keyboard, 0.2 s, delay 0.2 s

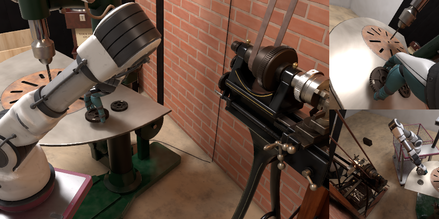R -245 686 980, 0 100 0, -63 0 78, 78, tips 15 -1 125, 21 92 126, 4 92 125, -12 88 122. Camera 1568, 0 56 83, 100 0 0

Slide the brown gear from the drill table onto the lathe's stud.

> d40 r6 w13 k5 e3 l5 x15
